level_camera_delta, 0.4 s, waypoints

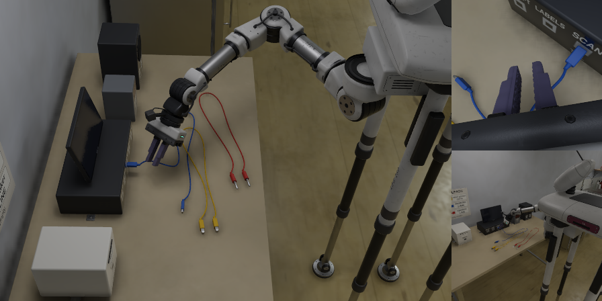R -161 1208 1125, -39 78 -49, -79 0 62, 16. Base. Camera 1304, 3 72 70, 100 -4 0

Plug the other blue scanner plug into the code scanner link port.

R528502478500450500500 B500500500
